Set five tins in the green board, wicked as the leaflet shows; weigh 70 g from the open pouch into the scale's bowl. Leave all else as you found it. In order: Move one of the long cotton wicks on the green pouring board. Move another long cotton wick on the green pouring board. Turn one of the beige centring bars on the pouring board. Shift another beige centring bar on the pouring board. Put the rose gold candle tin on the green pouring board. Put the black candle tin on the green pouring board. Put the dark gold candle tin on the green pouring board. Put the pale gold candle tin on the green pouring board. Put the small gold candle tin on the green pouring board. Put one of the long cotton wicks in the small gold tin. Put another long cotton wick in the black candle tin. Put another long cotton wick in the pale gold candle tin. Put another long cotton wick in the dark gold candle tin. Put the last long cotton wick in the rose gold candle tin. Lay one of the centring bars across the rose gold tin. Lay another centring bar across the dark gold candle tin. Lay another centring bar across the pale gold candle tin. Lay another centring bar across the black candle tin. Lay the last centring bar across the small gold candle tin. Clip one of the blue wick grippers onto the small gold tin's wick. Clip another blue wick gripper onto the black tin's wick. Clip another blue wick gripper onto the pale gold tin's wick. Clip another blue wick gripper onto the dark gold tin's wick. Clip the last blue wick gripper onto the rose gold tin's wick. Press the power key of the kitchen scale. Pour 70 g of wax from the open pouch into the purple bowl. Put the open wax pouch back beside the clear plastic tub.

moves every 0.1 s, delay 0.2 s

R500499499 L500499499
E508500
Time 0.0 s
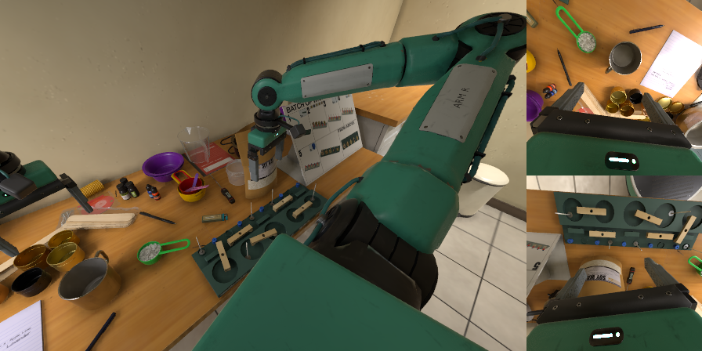C540 R503591365500600500443500418110e592517349 L396586309500600500443500418110e370547221 E445540

E529499
R501499498 E560498
E593497
E622496
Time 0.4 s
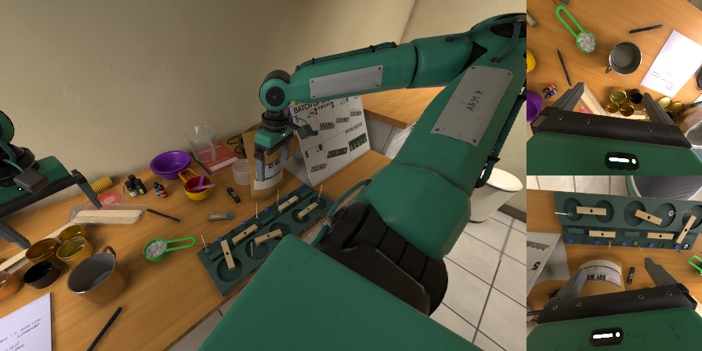C540 R516591364500600500435500424110e603517339 L404586318500600500435500424110e370547233 E451540

E642496
L500499498 E653496
E652496
E639496
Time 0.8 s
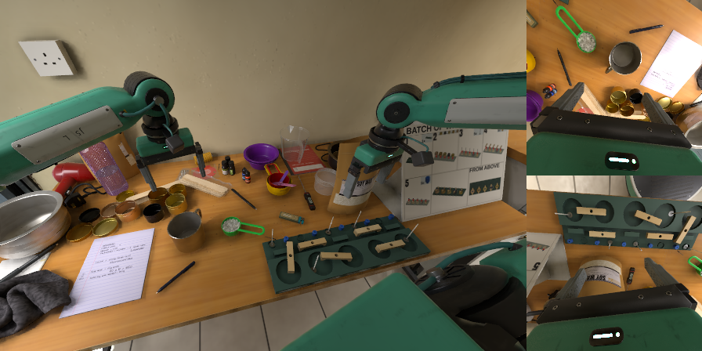C539 R585592335500600500405500470110e646517268 L466586355500600500405500470110e392548301 E483539

E616496
E585497
E550498
hold
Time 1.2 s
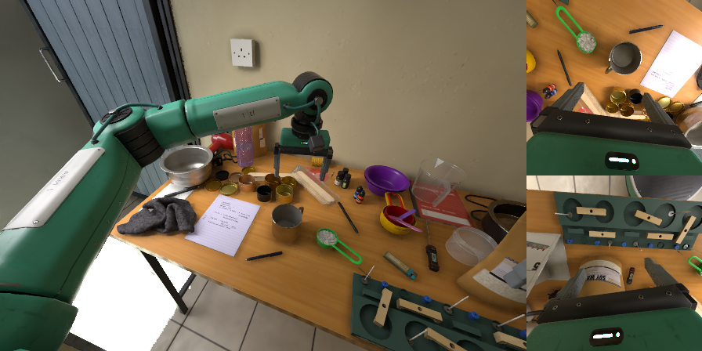C538 R627592277500600500403500523110e646517187 L535587354500600500403500522110e444548346 E513538

hold
hold
hold
hold
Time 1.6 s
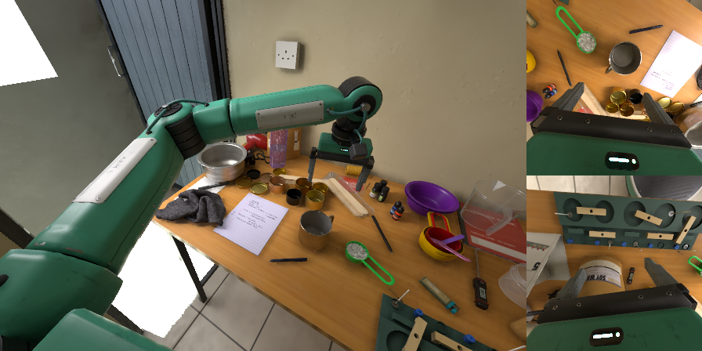C538 R630592266500600500405500530110e642517176 L545587351500600500405500530110e454548350 E518538

hold
B500500499
B499498493
B496495482
B493491470
B490487459
B488484449
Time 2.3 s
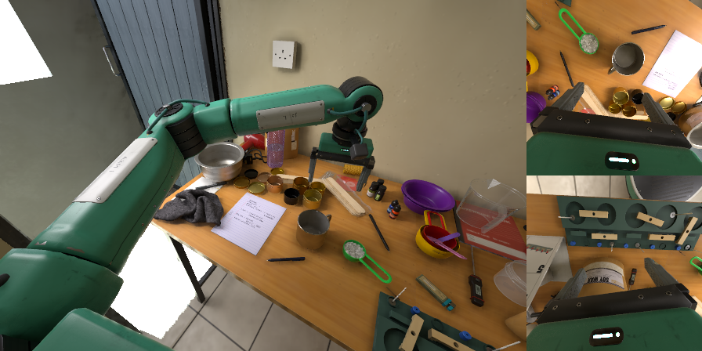C538 R631592266500600500405500531110e642517172 L546587351500600500405500530110e457548349 E518538

B486482440
B484481432
B483479426
B482478423
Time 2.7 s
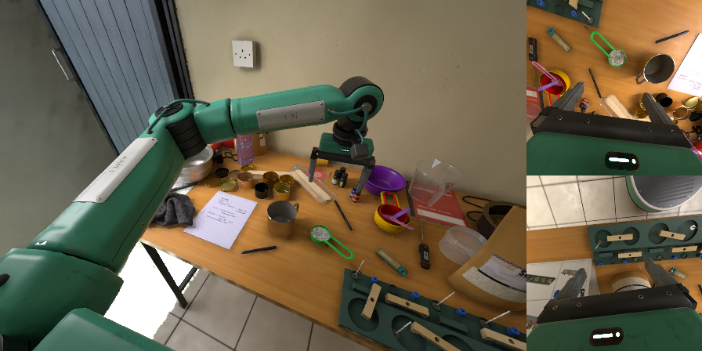C538 R631592266500600500405500531110e642517170 L546587351500600500405500530110e458548349 E518538

B481477420
B481477420
B482477422
B483479427
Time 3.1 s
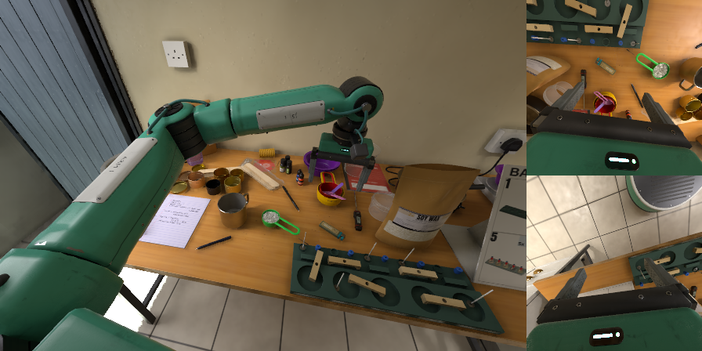C538 R630592266500600500405500531110e641517169 L545587351500600500405500530110e459548349 E518538

B484481433
B486482440
B489485449
B491488459
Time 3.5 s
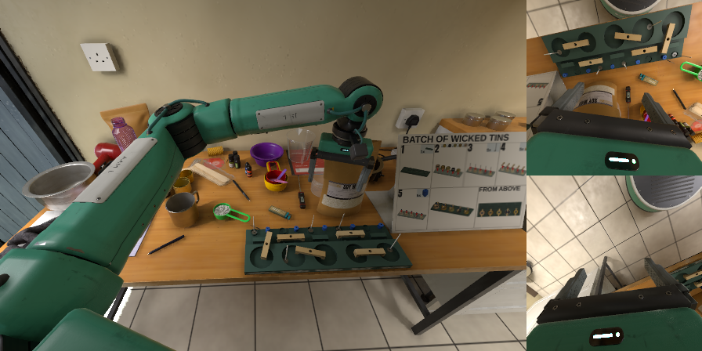C538 R630592266500600500405500531110e641517176 L545587351500600500405500530110e453548350 E518538

B493491471
B496495483
hold
hold
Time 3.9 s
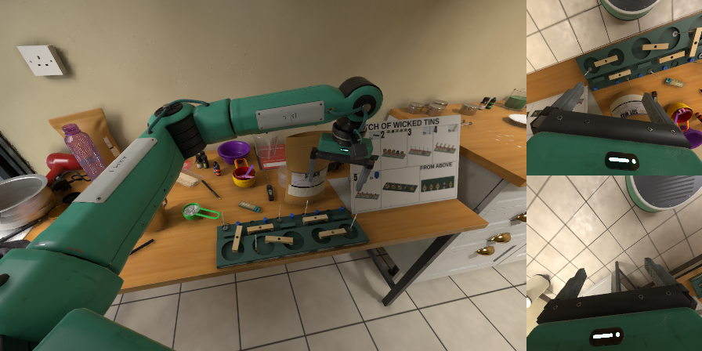C538 R630592266500600500405500531110e642518176 L545587351500600500405500530110e453548350 E518538

hold
hold
hold
hold
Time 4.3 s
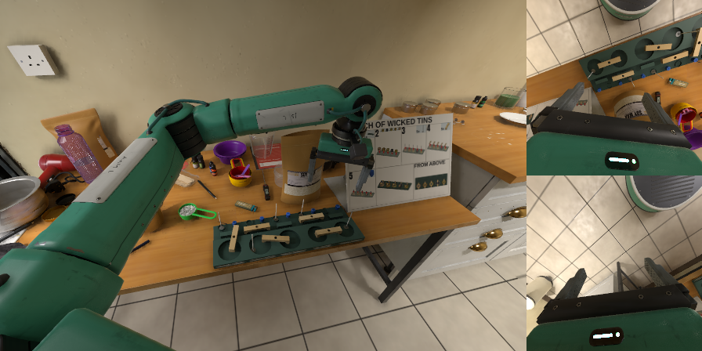C538 R630592266500600500405500531110e642517175 L545587351500600500405500530110e454548349 E518538

hold
R496498510499505503490 L506507500500494500460
R493497520497511506500 L514516501500487500460
R492497529496514508500 L519521501500484500460
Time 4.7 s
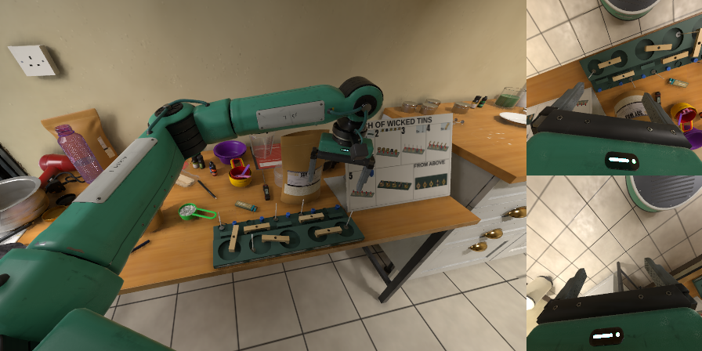C538 R630592266499600500405500531108e643518177 L546587351500600500404500530110e455549350 E518538

R492495532496515509500 L519520500500483500460
R490493533496516510500 L518519498500482499460
R490492533496516509500 L518518498500482499473
R490492535496516509500 L518519499501482500500
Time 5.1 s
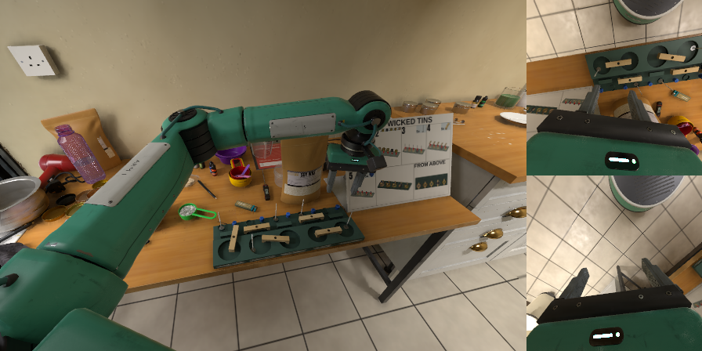C538 R627591278487599495414491550100e648517193 L554596351499600499400499506032e462552348 E518538

R490493536496516509500 L518521499501484500500
R491495536496517510500 L515523499500489499500
R491495535496517510500 L510523500
R490494535497516509500 L504515500
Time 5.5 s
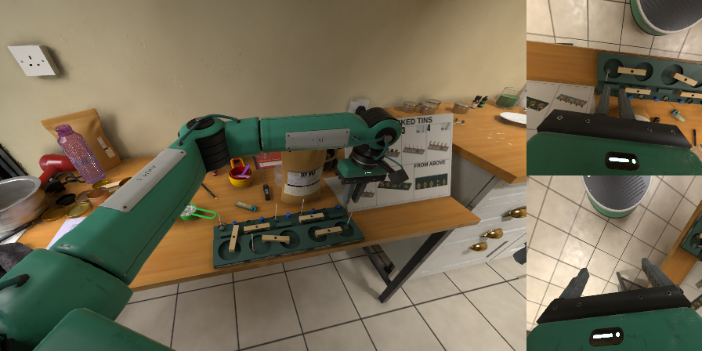C538 R623588294472596492430485570100e646511210 L562605351499600500402499481016e470557347 E518538

R489493535497516509500
R488493536496516509500e500504532
R489493536496517509500e505515530
R490493536496517509500e507520526
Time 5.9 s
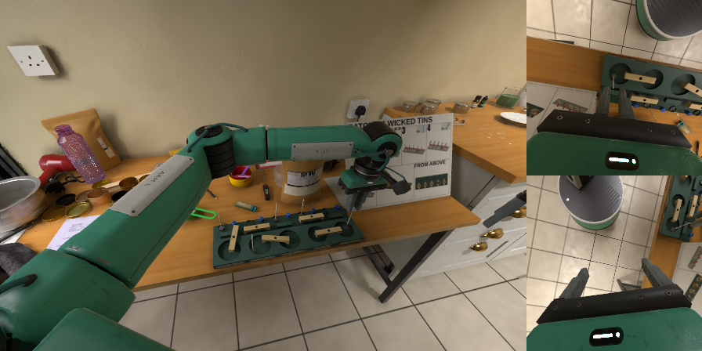C538 R620586308458590495451482585100e645510223 L564610351500600500402500480016e471559347 E518538

R491493536497517510500e507521525
R492492536497516510500e504518526
R493492536496516509500e502517526
R492493536496517509500e499513527
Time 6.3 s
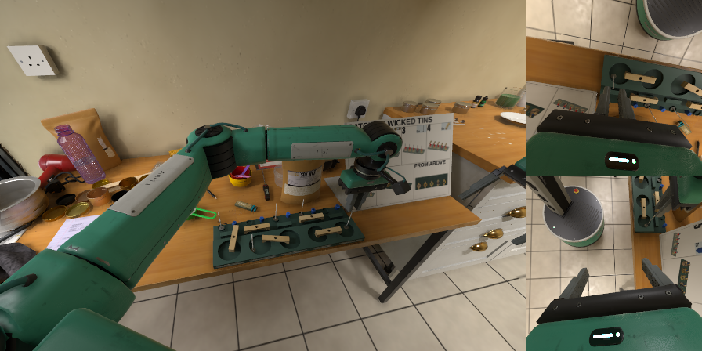C538 R616584324445584501475483595100e648517234 L564610351500600500402500480016e470559346 E518538

R492494536496516509500e498513525 L499499500
R492492537496516510500e498514525
R493492537496517510500e497513524
R492492537496517509500e497514523
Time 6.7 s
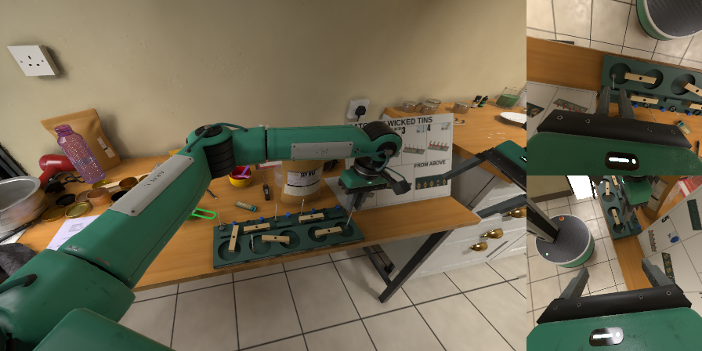C538 R613581340435576509500488599100e647523244 L564610351500600500402500480016e471559346 E518538

R492492536496516509500e496514523
R493492533497515508500e496512520
R494493529497513507500e496512518
R496496517499508504500
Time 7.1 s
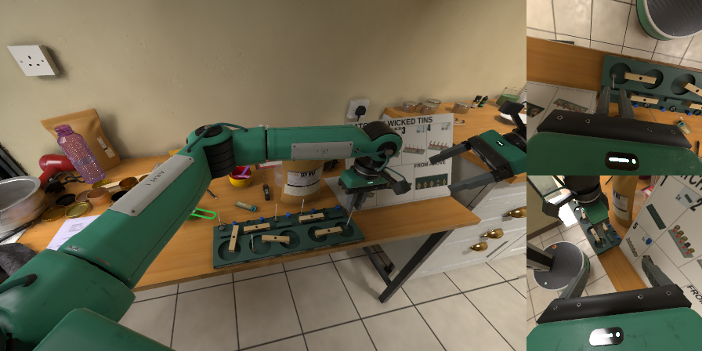C538 R610579355429567520525497597100e646527252 L564610351500600500402500480016e471559346 E518538

R498498505500503502500
hold
hold
R498499500
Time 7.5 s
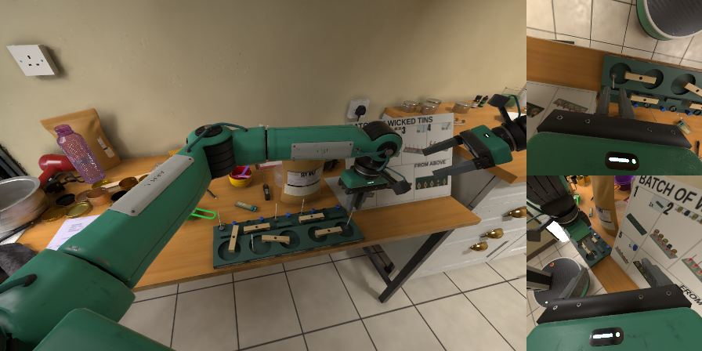C538 R610577362428564526535501594100e645529254 L564610351500600500402500480016e471559346 E518538

R498499500
R497498499
R497497499 L498498499
hold
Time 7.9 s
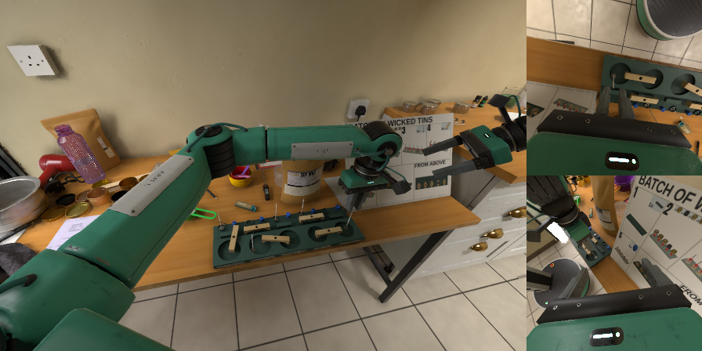C538 R609577362428564526534501594100e645529254 L564610351500600500402500480016e471559346 E518538

hold
hold
L500501498
L501505497
L501512496
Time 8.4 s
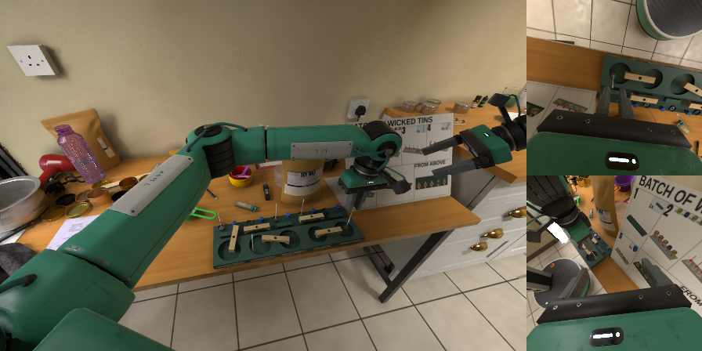C538 R609577362428564526534500594100e645529254 L564610351500600500402500480016e470559346 E518538

L500517497
L499513499
L498506500
hold
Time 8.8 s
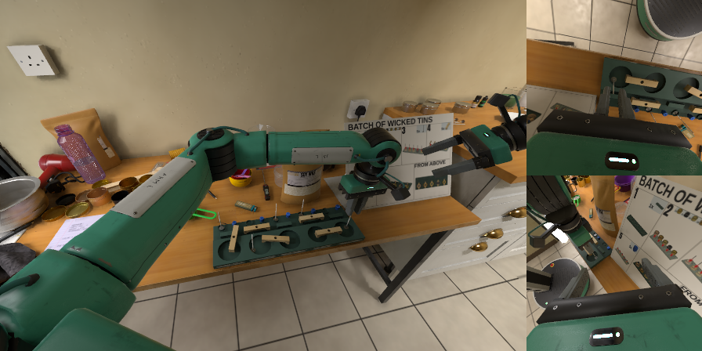C538 R609577362428564526534500594100e645529254 L564615350500600499402500480016e471562346 E518538

hold
hold
L499499499500500500484
hold
hold
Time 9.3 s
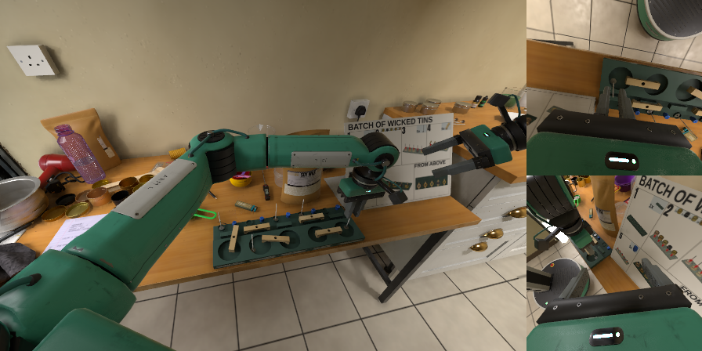C538 R609577362428564526534500594100e645529254 L564616350500600500402500480016e471562346 E518538

L499499500
L499495500
L500488500
L499476499
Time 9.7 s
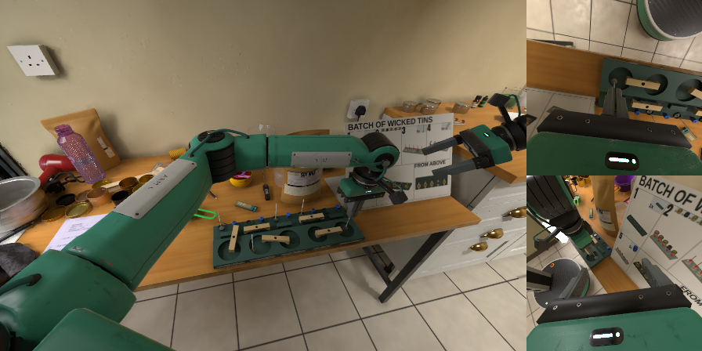C538 R609577362428564526534500594100e645529254 L564616350500600500402500480001e471562346 E518538

L497462499
L492455499500498500500
L484455501500496500500
L475467502500492500500
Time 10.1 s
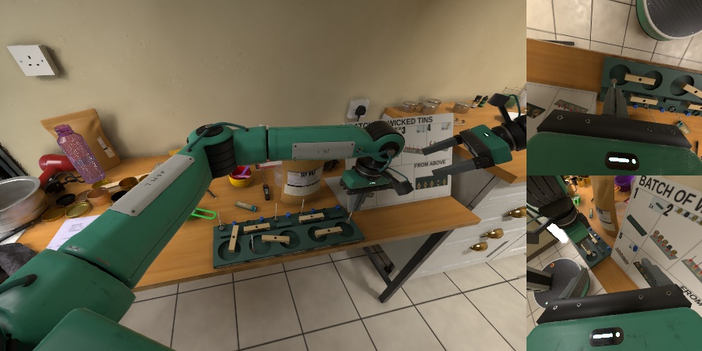C538 R609577362428564526534500594100e645529254 L564604350500600500402500480001e470554346 E518538

L465482504500487500500
L459494504500483500500
L456497505500481500500
L456498505500481500500
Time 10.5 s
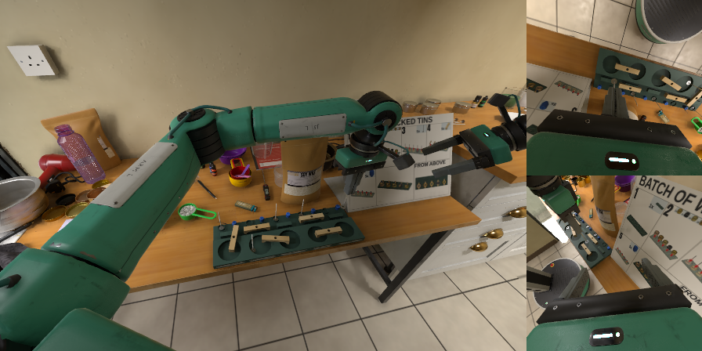C538 R609577362428564526534500594100e645529255 L553593351500600500406500466001e458550349 E518538

L457499505500481501500
L456500504499481501500
L456500503499481500500
L455501503500481500500
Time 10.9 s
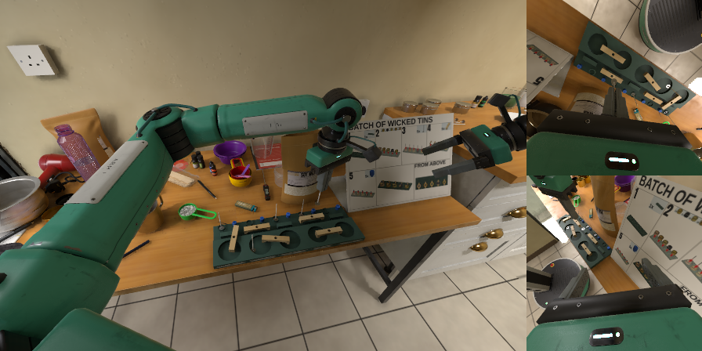C538 R609577362428564526534500594100e645529254 L535593353500600500420500441001e440551350 E518538

L456502503500481500500
L459503503500482500500
L460503503500482500500
L467513502500486501500
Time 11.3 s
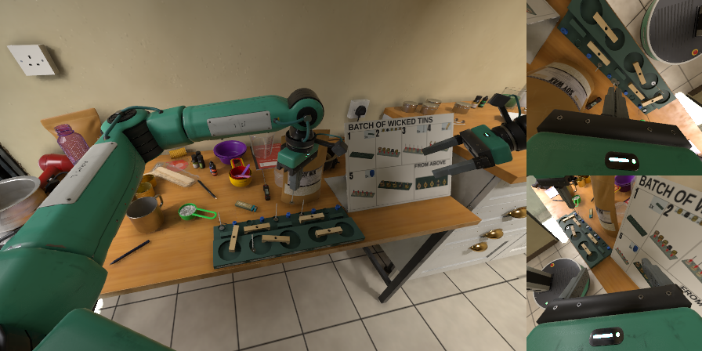C538 R609577362428564526534500594100e646529254 L519593355500600500436501423001e426552349 E518538

L477531501499493501500
L487542500e486518497
L493541500500500500500
L497528499
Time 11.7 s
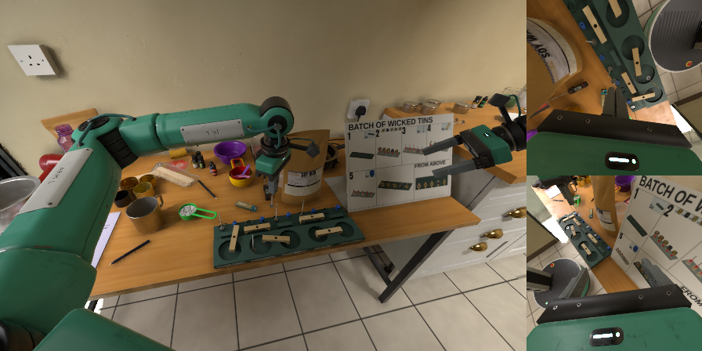C538 R609577362428564526534500594100e646530255 L505603356500600500453500412001e412557347 E518538

L499512499
L499502499
hold
hold
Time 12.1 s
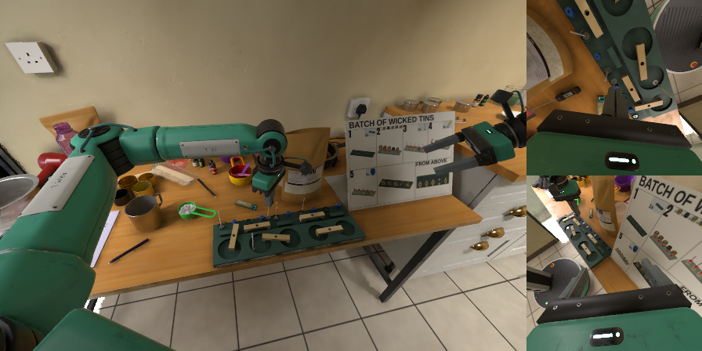C538 R609575362428564526534500594100e645528254 L504611356500600500453500412001e411559346 E518538

L500501501
L501502502
L501504502
L501506501
L500506500
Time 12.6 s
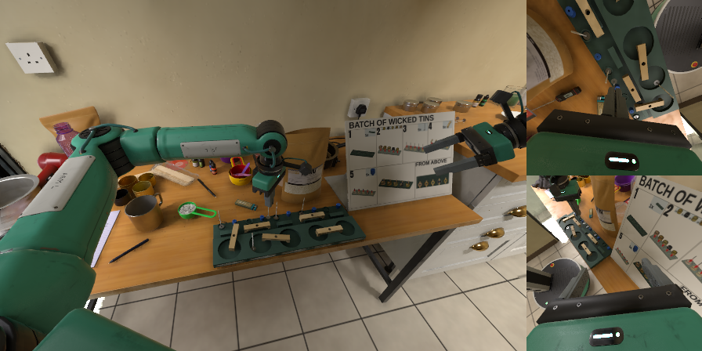C538 R609575362428564526534500594100e645529254 L504612356500600500453500412001e411559346 E518538

L499504499
hold
hold
hold
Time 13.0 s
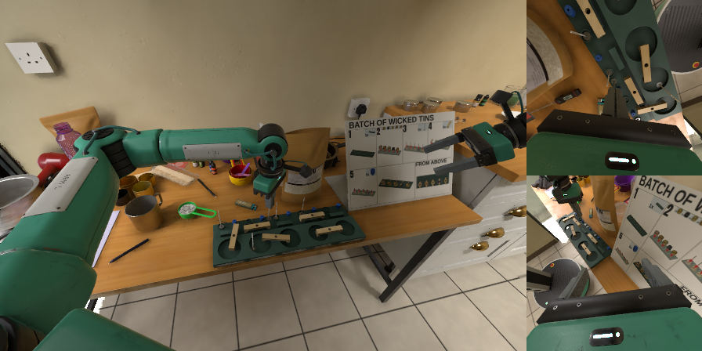C538 R609575362428564526534500594100e645529254 L504614357500600500453500412001e412561346 E518538

L499499500500500500515
hold
hold
hold
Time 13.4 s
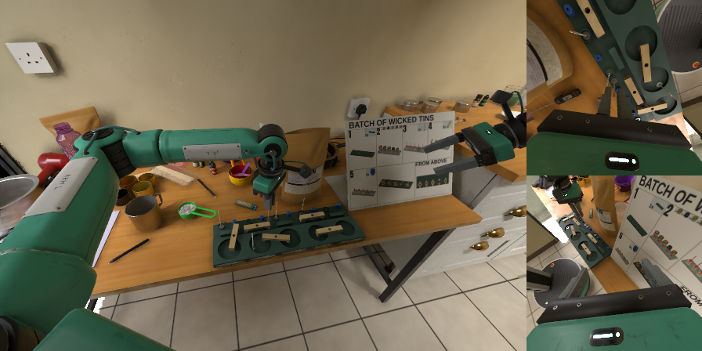C538 R609575362428564526534500594100e645529254 L504614357500600500453500412016e411561346 E518538

L499494499
L499484500
L498477499500504500500
L497476496500512500500
L495480490500517500500
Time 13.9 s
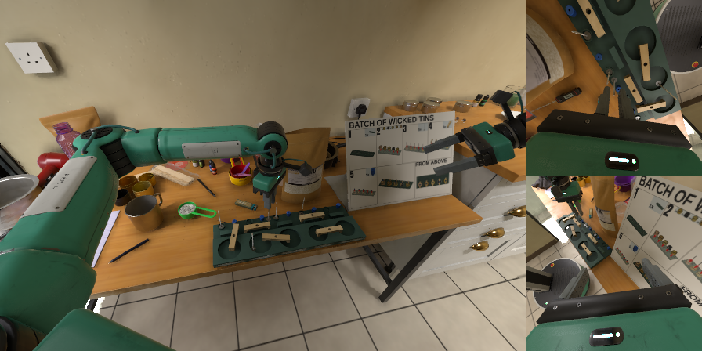C538 R609575362428564526534500594100e645529254 L504610357500600500452500412016e411558346 E518538

L492487484500519500500
L490493480500520500500
L490497478500520500500
L491498477500519500500
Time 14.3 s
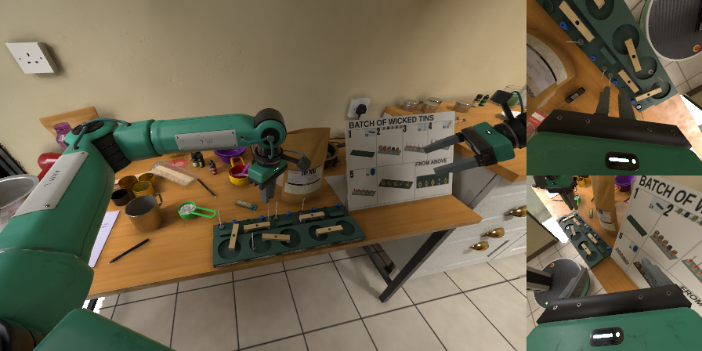C538 R609575362428564526534500594100e645529254 L502603352500600500432500427016e408556345 E518538

L491499477500519500500
L491499477500519500500
L490499477499519500500
L490500477499519500500e492500497
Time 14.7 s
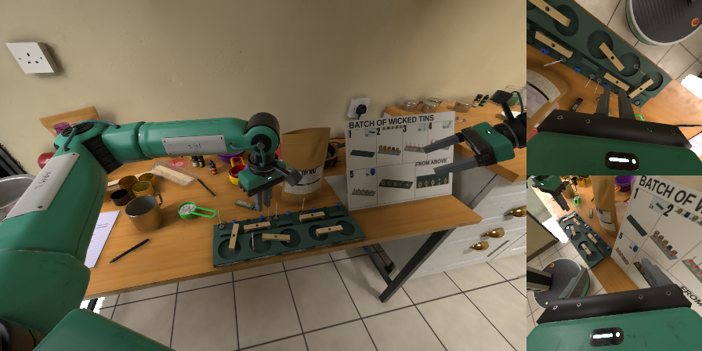C538 R609575362428564526534500594100e645529254 L498603344500600500416500446016e406556344 E518538

L490501478500519500500e492499497
L491506481500516500500
L493513485500509500500
L495514490
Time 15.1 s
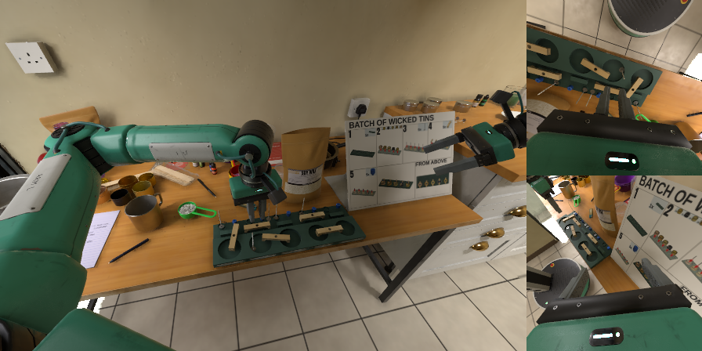C538 R609575362428564526534500594100e645529254 L494603334500600500403500475016e402557343 E518538

L497508495
hold
hold
hold
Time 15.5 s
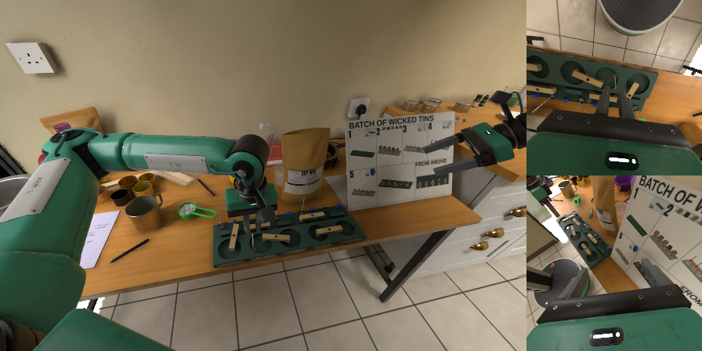C538 R609576362428564526534500594100e645529254 L493608331500600500402500480016e401559342 E518538

L499501499
L499504498
L498511497
L498516498
L499514498
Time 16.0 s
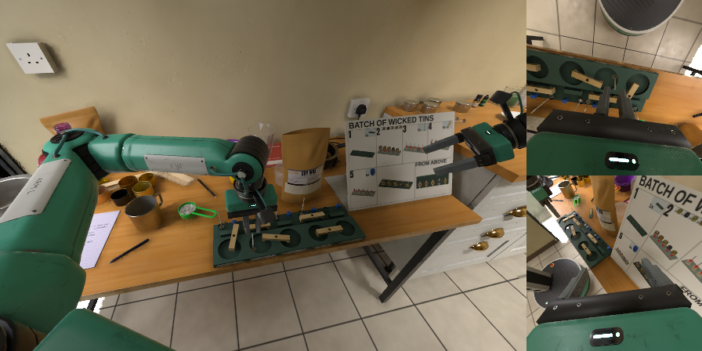C538 R609576362428564526534500594100e645529254 L492609330500600500402500479016e400560342 E518538

R499499499 L500507499
hold
L499500499
hold
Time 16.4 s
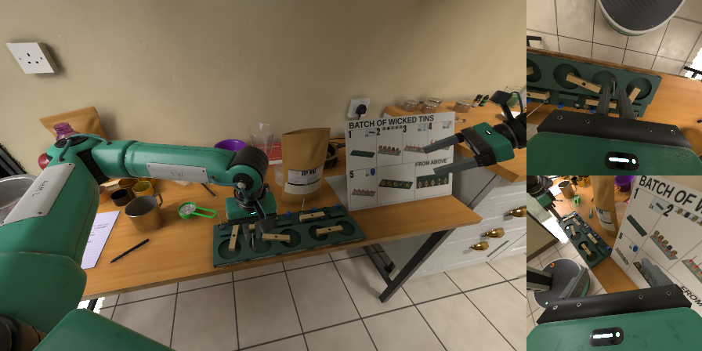C538 R609576362428564526534500594100e645529254 L492614330500600500402500479016e400563342 E518538

hold
L499499500500500500484
hold
L500499499
hold
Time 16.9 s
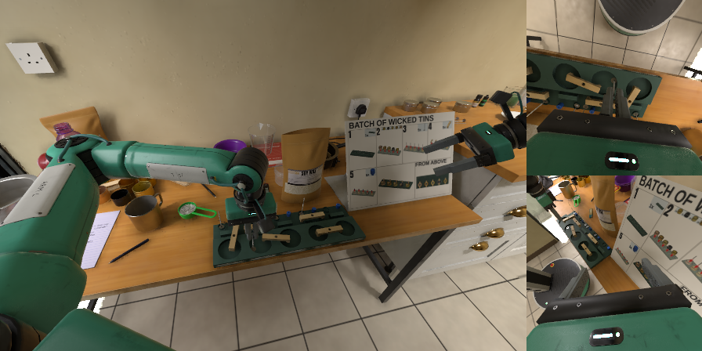C538 R609576362428564526534500594100e645529254 L492614330500600500402500479001e400563342 E518538

L500498499
L499492499
L498485500
L495479507
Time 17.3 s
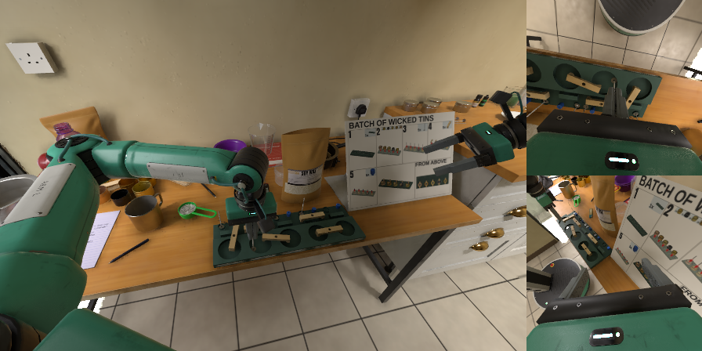C538 R609576362428564526534500594100e645529254 L492613330500600500402500479001e400562342 E518538

L491477517
L487484528
L484494535
L481501539e483499491
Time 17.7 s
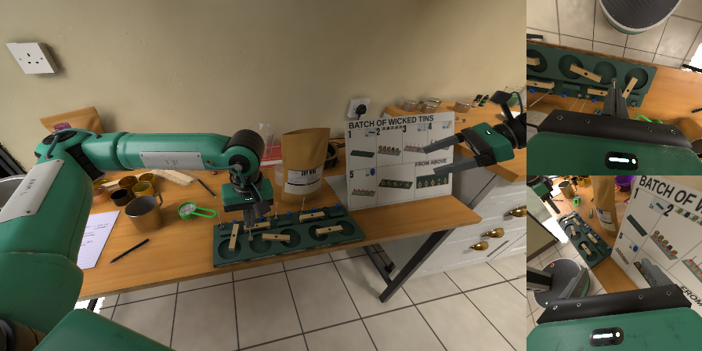C538 R609575362428564526534500594100e645529255 L489605337500600500402500479001e396559340 E518538

L481506537
L487513525
L494518511
L498513503
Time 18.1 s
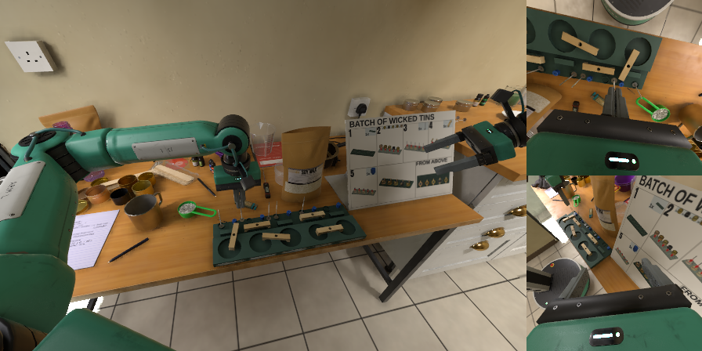C538 R609574362428564526534500594100e645528254 L482607351500600500402500479001e390559337 E518538

hold
L500500499
hold
hold
hold
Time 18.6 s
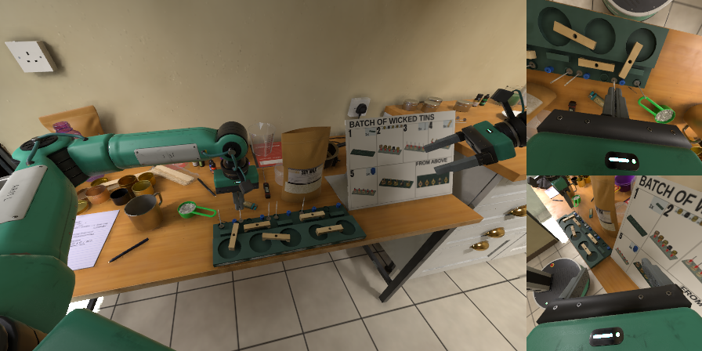C538 R609575362428564526534500594100e645528254 L482611352500600500402500479001e390560337 E518538

hold
hold
L500499499
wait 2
L500500500
L500502501
L500504500
L500505500
L500504499
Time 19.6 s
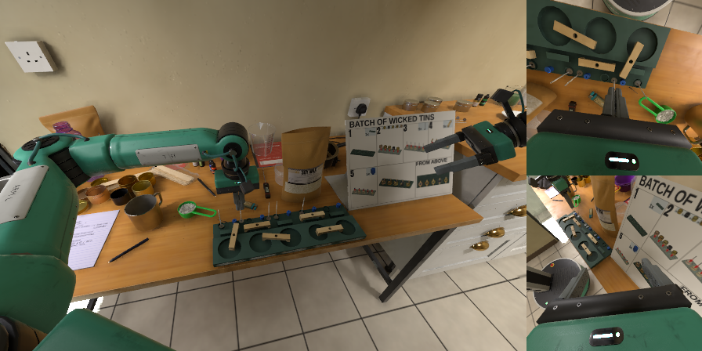C538 R609575362428564526534500594100e645528254 L482611353500600500402500479001e390561337 E518538

L499503499
hold
hold
hold
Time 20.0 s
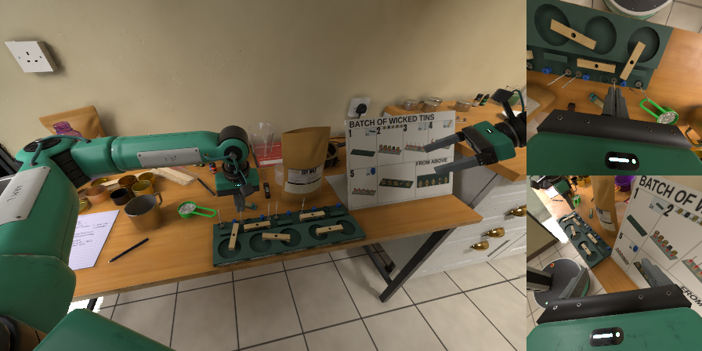C538 R609575362428564526534500594100e645528254 L482613352500600500402500479001e390562337 E518538

L500499499500500500523
hold
hold
hold
L499494500
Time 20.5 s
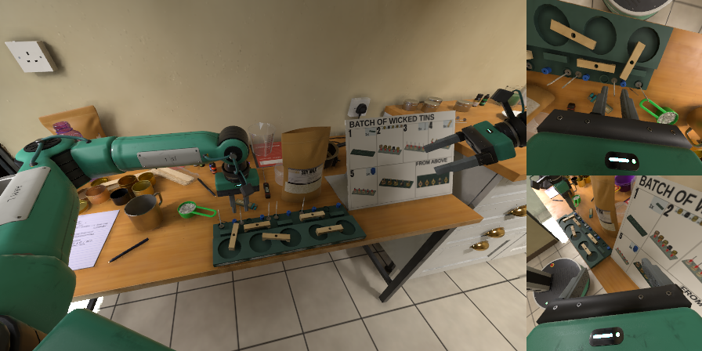C538 R609575362428564526534500594100e645528254 L482613352500600500402500479024e390562337 E518538

L499485500
L497480493500504500500
L495482481500510500500
L492492471500514500500
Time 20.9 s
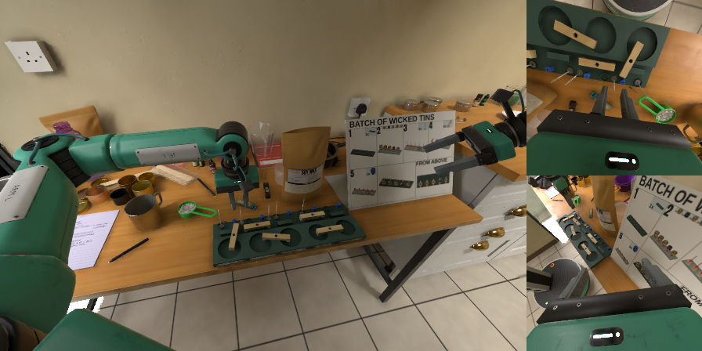C538 R609575362428564526534500594100e645528254 L482609352500600500402500481024e390560337 E518538

L491504466500515500500
L493516472500511500500
L496525485e495508497
L498523495
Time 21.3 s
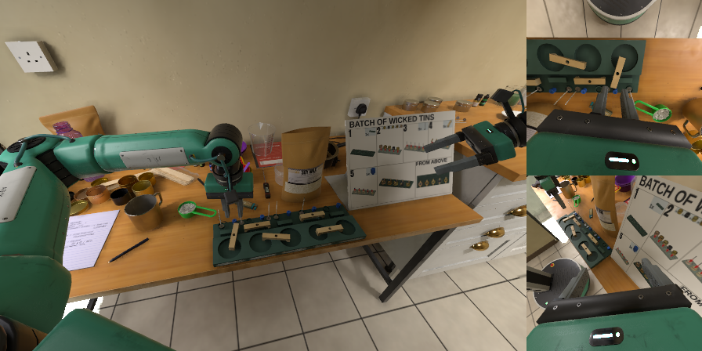C538 R609575362428564526534500594100e645528254 L479608341500600500400500499024e387560335 E518538

L499512499
hold
hold
L500498499
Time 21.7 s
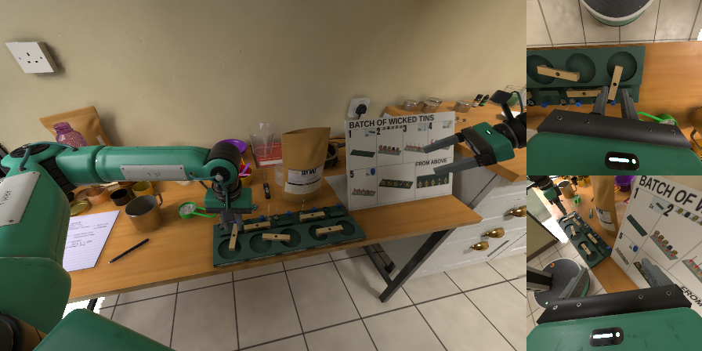C538 R609575362428564526534501594100e646529254 L478617338500600500400500501024e385563334 E518538

hold
L500499499500501500500
L499502499500503500500
L499505499500505500500
L499511499
